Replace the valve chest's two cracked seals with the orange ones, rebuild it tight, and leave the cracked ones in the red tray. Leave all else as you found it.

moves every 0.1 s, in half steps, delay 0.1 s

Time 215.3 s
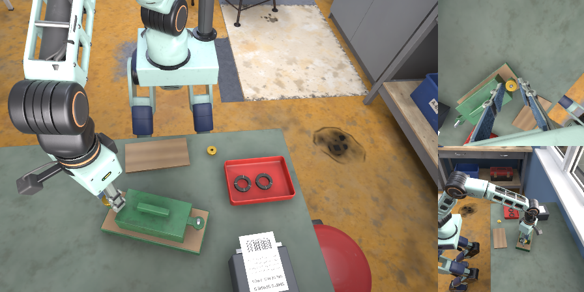C556 R456638306500600500412500547038e454543390

R500498500500398500500
R500500500500398500500e471508499
R498500499500398500500
R498500499500398500500
R500498500500398500500
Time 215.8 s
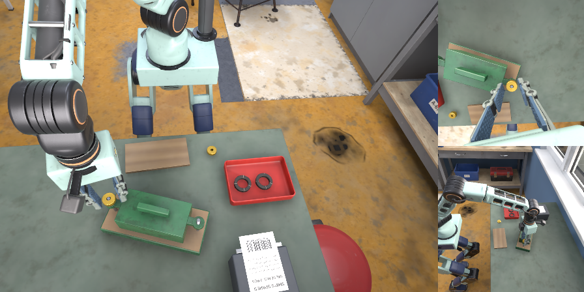C556 R456638306500600500411500455038e448545390

R500500500500402500500
R500500500500434500500
R500500500500468500462
R500500500500490500500
R500500500500498500500
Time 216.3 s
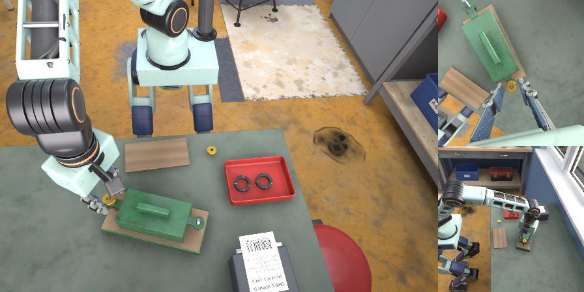C556 R456638306500600500461500408037e444546390

R500500500
hold
hold
hold
hold
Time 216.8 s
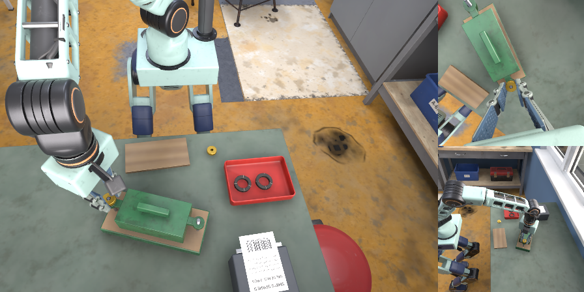C556 R456638306500600500462500407025e443546390

R502500501500544500500
R502500501500590500500
R502502501502608501500e521494499
R501502503502610501500
R503502504500608500500
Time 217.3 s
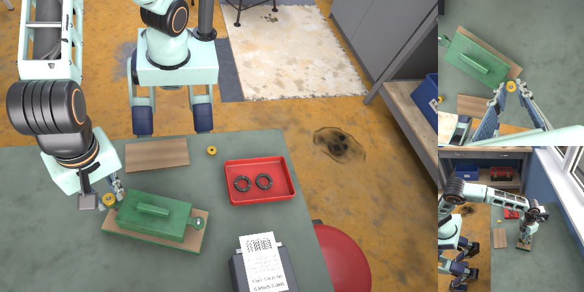C556 R456638306500600500415500448025e447545390

R503502504500606500500
R503502504501608498500
R504502502501608498500
R504502502501608498500
R505502503501610498500
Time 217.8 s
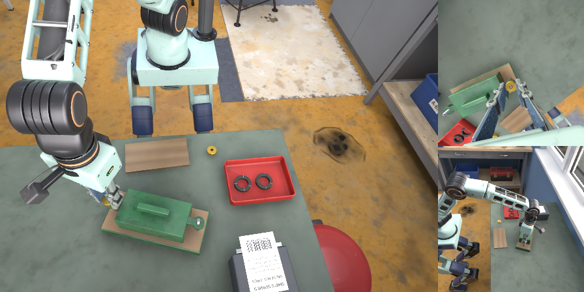C556 R456637306499600500410500543025e454543390

R505502503501610498500e516498499
R505504503500608500500
R505504503500610500500
R505504503500610500500
R505504503500608500500
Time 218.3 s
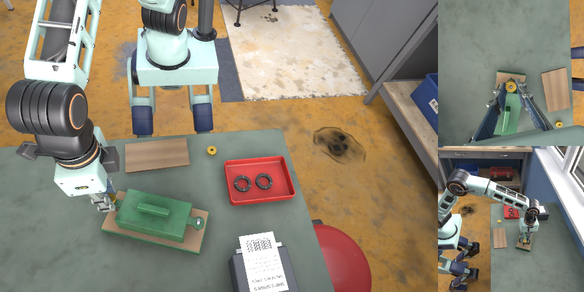C556 R455637306499600500491500600025e459543389

R505504503500606500500
R505504503500608500500
R505504503500604500500e515498501
R505504503500572500500
R505504503500534500513
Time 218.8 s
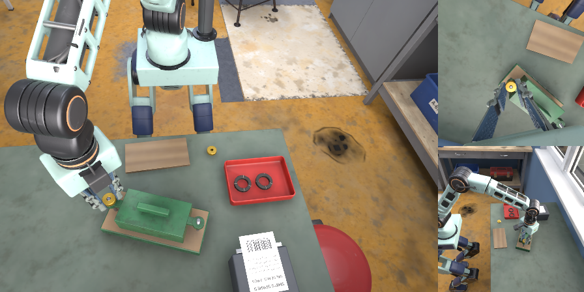C556 R455637306500600500576500565025e465542389

R505504503500512500500
R505504503500504500500
hold
hold
hold
hold
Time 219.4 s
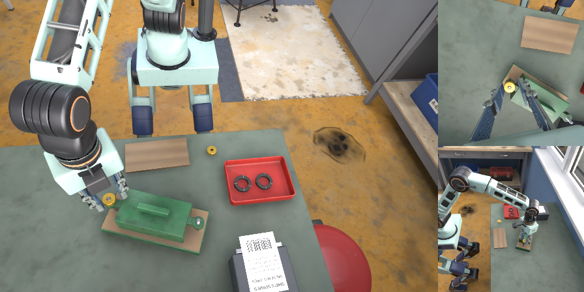C556 R456638306500600500582500557038e466542389

R500482500
R502466501500496500504
R511458510500478500500
R522462518500454500500
R535482532500424500500
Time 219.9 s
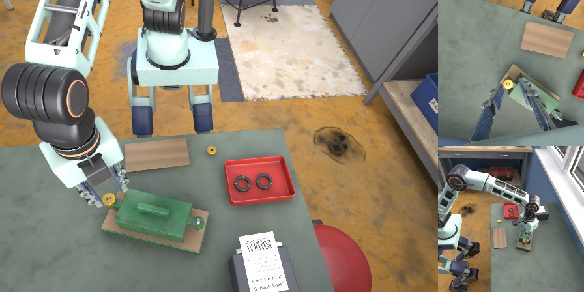C556 R458631308500600500575500567042e466541391

R547504540500404500500
R553518545500394500500
R551520544500394500500
R551520544503394499500
R553520545503394499500
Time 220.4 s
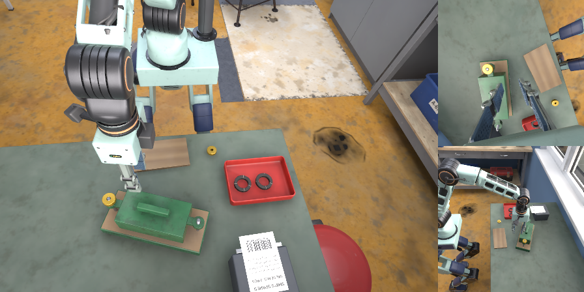C556 R470633319500600499493501600042e467535401

R554522543500392500500
R551522544500394500500
R551522544503394499500
R551524544503392499500e496494516
R553522545501392498500e496494516
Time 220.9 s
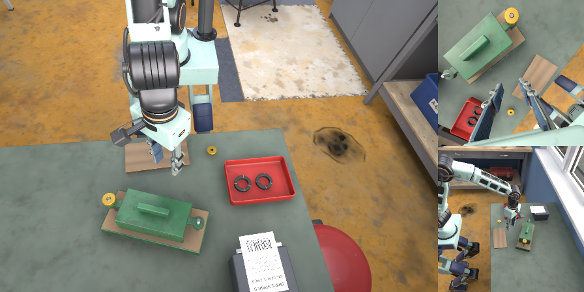C556 R485639331500600500412500547042e468532408

R552522547500394500500
R553524545500392500500
R552524543502394501500
R551522544503394499500
R551522544501394498500
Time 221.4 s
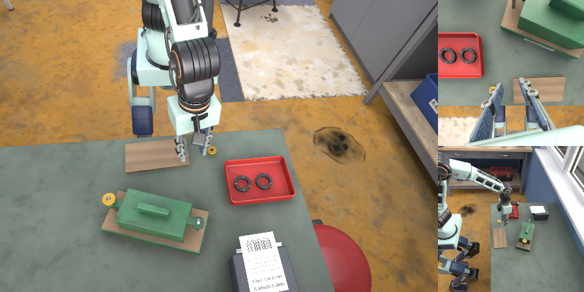C556 R499646343499600500413499451042e469531412

R550522543501398498500
R545520539500410500500
R533514528500434500500
R520508517500458500500
R510504507501480498500
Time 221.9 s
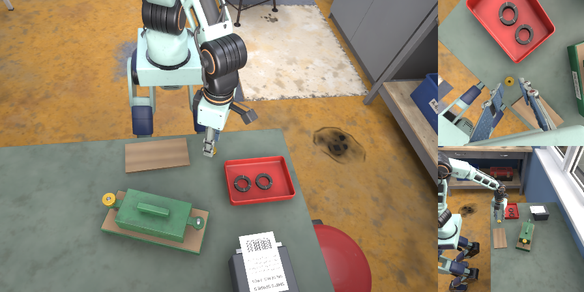C556 R510651353499600499474499403042e470530413

R505502503501492498500
hold
R500500500
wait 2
R497508501
R496518500
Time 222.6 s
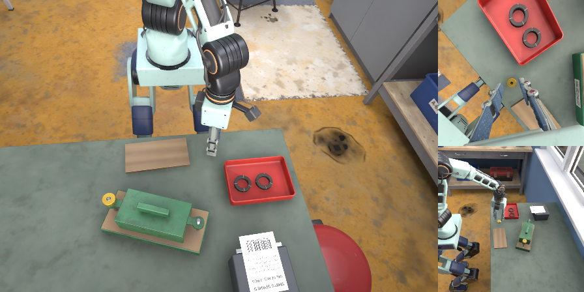C556 R511651354500600500481500402042e470530412

R496526500
R498526499
R500522500
R500516500
R498508499
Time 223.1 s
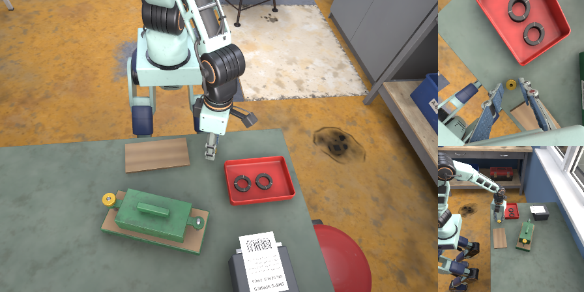C556 R510657354500600500480500402042e470532408

hold
hold
R500500500500500500460
R500500500500500500460
R500502500500500500460
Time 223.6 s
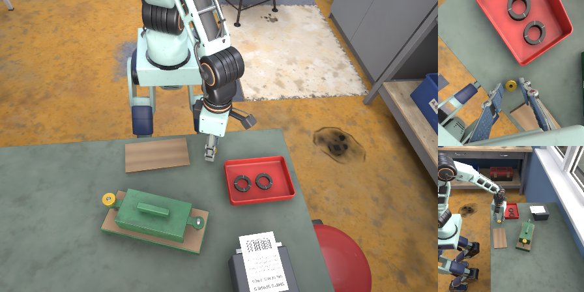C556 R510658354500600500480500402040e470532408

hold
hold
hold
hold
hold
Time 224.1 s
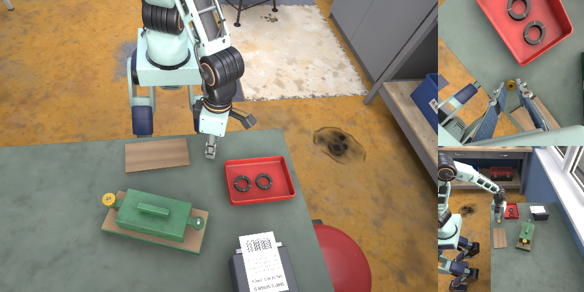C556 R510658354500600500480500402025e470532408

R500486500
R499468493502494501500
R497448467500472500500e485500503
R494438441500448500500
R490438419500428500500
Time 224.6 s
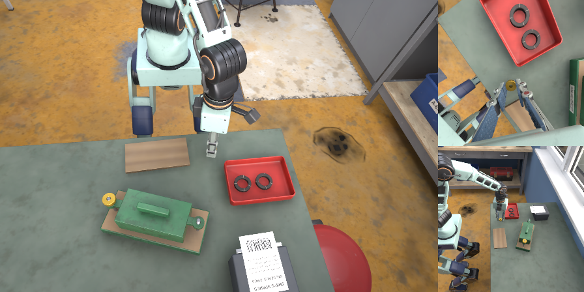C556 R510650349500600500495500400025e469531409

R492446406500418500500
R491450403500414500500
R488450400497412501500
R489450402497414501500
R489450402498414499500
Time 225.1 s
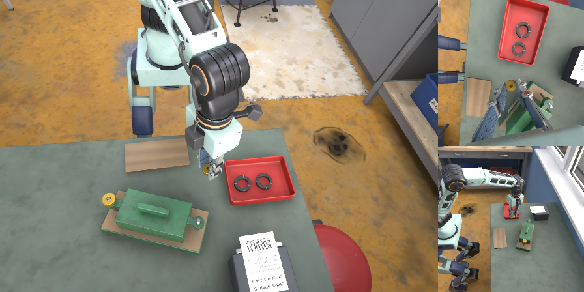C556 R507635324500600500566500425025e461539395

R490452405500416500500
R489458411497422501500
R493478427497436501500
R496498446498452499500
R499514468500472500500
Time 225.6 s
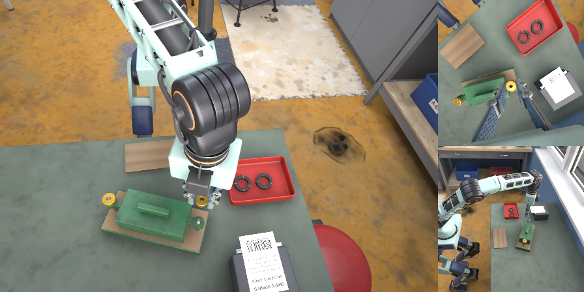C556 R505625302500600501599500485025e459552378

R499520488499490502500
R501514498
R500504500498500499500
R500500500
hold
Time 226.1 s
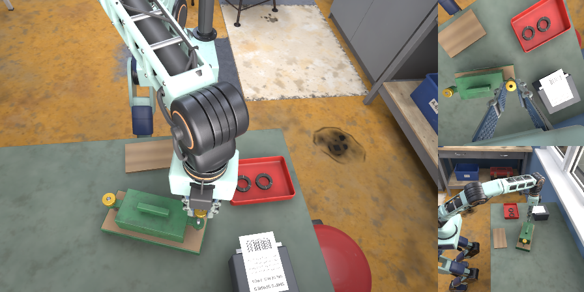C556 R505629299500600500600500493025e460556374

hold
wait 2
R498508495
R497516489
R496520487
R498520490
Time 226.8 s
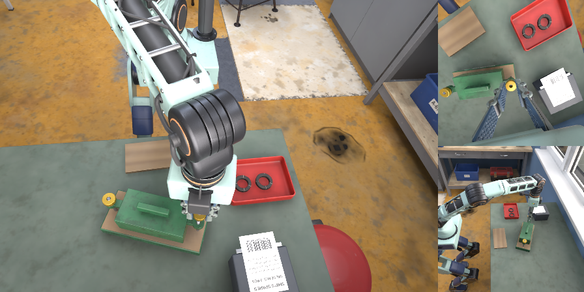C556 R504631297500600500600500493025e459557373

R498520495
R499520497
R500518500
R500514500e493506496
Re492504498
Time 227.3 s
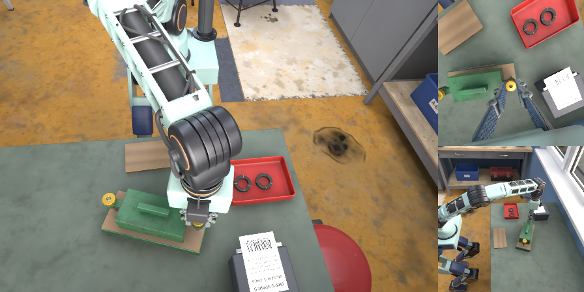C556 R504636296500600500600500493025e459559371

hold
R500506500
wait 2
R502506501500546500500
R502506501500592500500
R502506501500610500500
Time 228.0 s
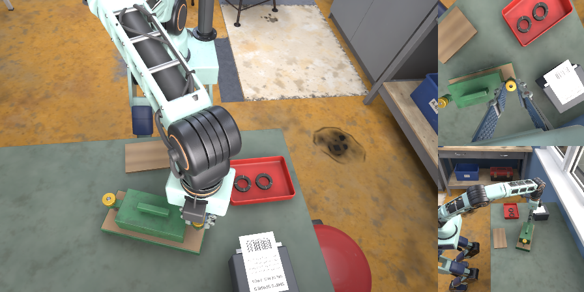C556 R504636296500600500596500470025e459559371

R502506501500610500500
R502506501500612500500
R502506501500612500500
R501506503500612500500e517492506
R501506503501612498500
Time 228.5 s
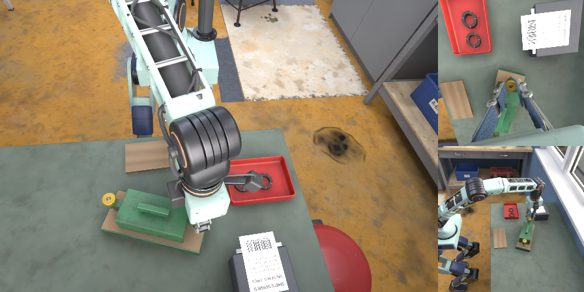C556 R504636296500600500523500403025e465555374

R503508504501612498500
R503508504500612500500
R503508504502614501500
R503508504503612499500
R504508505503612499500
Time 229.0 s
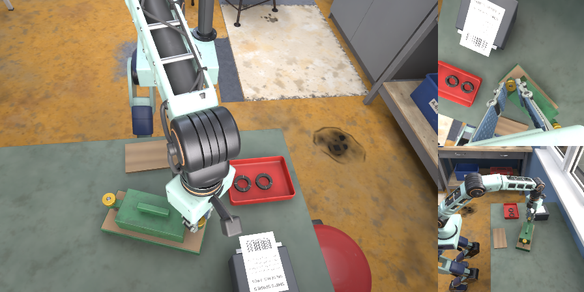C556 R504636296500600499427500431025e471552377

R504508505502612501500
R504508505503612499500
R504508505501612498500
R504508505501612498500
R506508505503612499500e517500502
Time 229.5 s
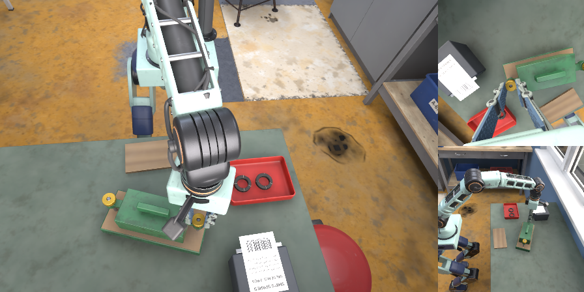C556 R504636296500600499404500528025e477551379

R507508504503612499500e518500500
R507510504501612498500e520500501
R507510504501612498500
R507510504501614498500
R507510504501612498500
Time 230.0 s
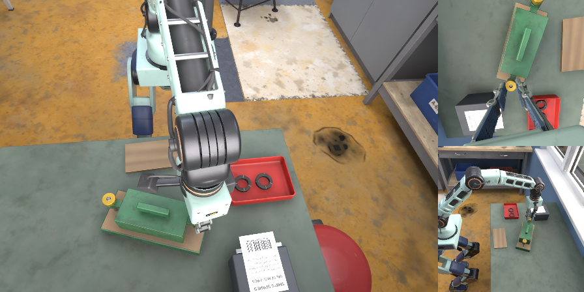C556 R504636296500600499477501597025e482550380

R507510504501612498500
R507510504501612498500
R507510504501606498500
R507510504501572498500
R507510504502536501513
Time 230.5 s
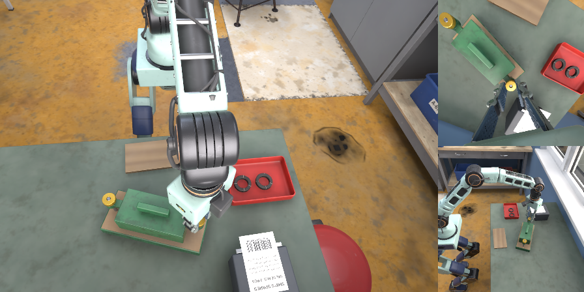C556 R503636296500600499568501573025e488551381

hold
R505506503501504498500
hold
hold
hold
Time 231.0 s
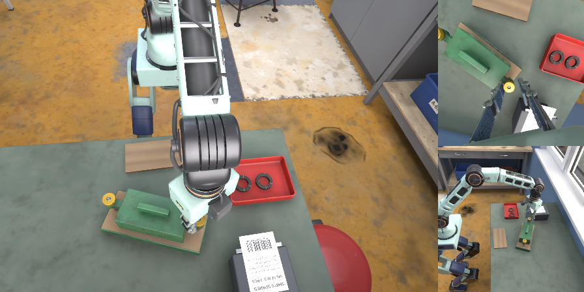C556 R504637296500600500575500566038e489551381

R498500499500454500500
R498498499500406500500
R500498500500388500500
R500498500500390500500
R500498500500390500500e471498494
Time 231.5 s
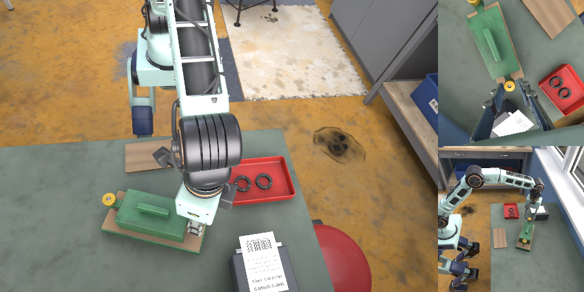C556 R504637296500600500520500598038e487551380

R498498499501388498500
R498500499501388498500
R500500500500388500500
R500498500500390500500
R500498500500388500500
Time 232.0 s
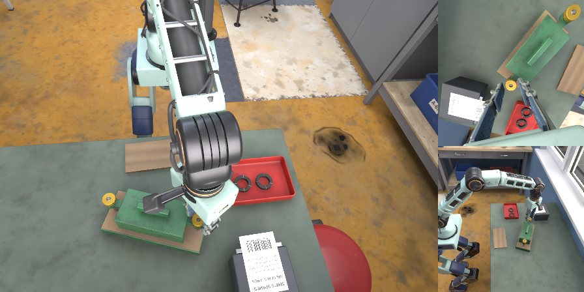C556 R504636296500600500425500566038e480551379

R498500499500390500500
R499500502500390500500
R499500502500388500500
R500500500500388500500
R498500499502388501500
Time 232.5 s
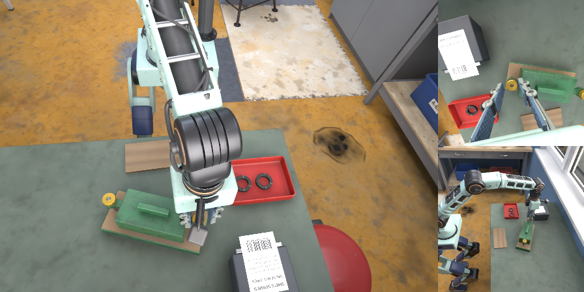C556 R504636297500600499405500468038e475551378

R498500499502388501500e472512488
R500500500500390500500
R498500499500392500500
R500500500500388500500
R501500498500388500500
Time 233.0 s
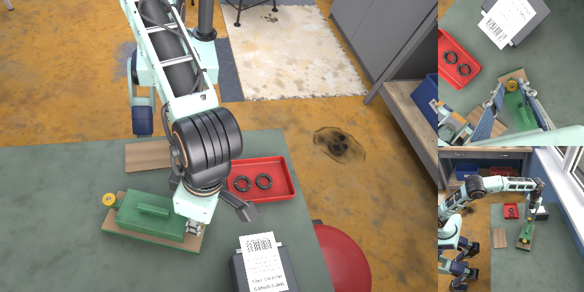C556 R504636297499600500480500402038e468553375

R500500500500390500500
R500500500500388500500
R498500499500388500500
R500500500500390500500
R500500500500390500500e474518489
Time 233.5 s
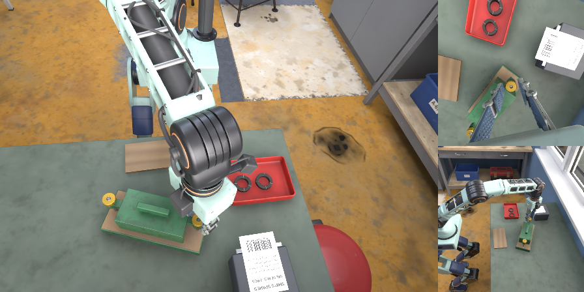C556 R504636296500600500574500433038e463556373

R497498501500394500500
R498500499500430500500
R502500501500466500462
R502500501500488500500
R500500500
